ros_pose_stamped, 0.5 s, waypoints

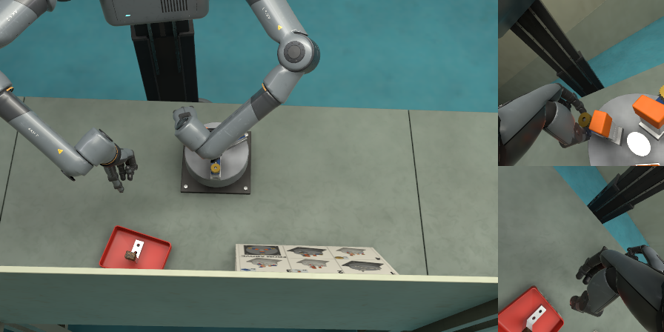R 508 -150 207, 52 8 -85, -83 27 -48, 33, tips 16 22 123, 26 72 125, 6 72 124, -13 41 66. L 343 55 146, 0 1 -100, 99 15 0, 13, tips 17 -27 124, 25 -68 125, 6 -44 75, -13 -40 66. Camera 1108 42 1641, -38 10 -92, 15 99 5
right_pose: {position: {x: 0.5084, y: -0.1502, z: 0.2070}, orientation: {x: -0.589, y: 0.761, z: -0.130, w: 0.239}}
right_gripper: {position: 0.0332}
right_thumb: {thumb_x: 0.0162, thumb_y: 0.0220, thumb_z: 0.1233}
right_index: {index_x: 0.0258, index_y: 0.0716, index_z: 0.1245}
right_middle: {middle_x: 0.0056, middle_y: 0.0718, middle_z: 0.1245}
right_ring: {ring_x: -0.0131, ring_y: 0.0406, ring_z: 0.0662}
left_pose: {position: {x: 0.3428, y: 0.0547, z: 0.1464}, orientation: {x: -0.650, y: -0.760, z: -0.003, w: 0.004}}
left_gripper: {position: 0.0126}
left_thumb: {thumb_x: 0.0166, thumb_y: -0.0268, thumb_z: 0.1235}
left_index: {index_x: 0.0254, index_y: -0.0676, index_z: 0.1246}
left_middle: {middle_x: 0.0056, middle_y: -0.0441, middle_z: 0.0746}
left_ring: {ring_x: -0.0131, ring_y: -0.0400, ring_z: 0.0665}

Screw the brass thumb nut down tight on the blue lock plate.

right_pose: {position: {x: 0.5082, y: -0.1508, z: 0.2073}, orientation: {x: -0.589, y: 0.761, z: -0.130, w: 0.239}}
right_gripper: {position: 0.0330}
right_thumb: {thumb_x: 0.0163, thumb_y: 0.0221, thumb_z: 0.1233}
right_index: {index_x: 0.0253, index_y: 0.0717, index_z: 0.1245}
right_ring: {ring_x: -0.0133, ring_y: 0.0406, ring_z: 0.0663}
left_pose: {position: {x: 0.3404, y: 0.0556, z: 0.1460}, orientation: {x: -0.834, y: -0.551, z: -0.002, w: 0.003}}
left_gripper: {position: 0.0000}
left_thumb: {thumb_x: 0.0181, thumb_y: -0.0432, thumb_z: 0.1186}
left_index: {index_x: 0.0244, index_y: -0.0522, index_z: 0.1196}
left_middle: {middle_x: 0.0056, middle_y: -0.0441, middle_z: 0.0716}
left_ring: {ring_x: -0.0131, ring_y: -0.0400, ring_z: 0.0635}
